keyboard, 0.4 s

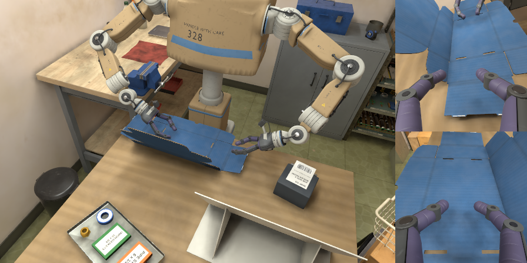R -82 846 906, 78 53 -34, -40 0 -92, 37, tips 0 -27 146, 0 27 147. L 186 793 774, -85 49 19, 35 24 91, 44, tips 0 30 146, 0 -30 146. Base. Camera 887, 3 68 73, 100 -4 0

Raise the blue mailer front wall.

R> d35 f15 s47 i1 q3 j2 x1 index 0 -1 -1 L> d20 r9 w80 k11 e2 l2
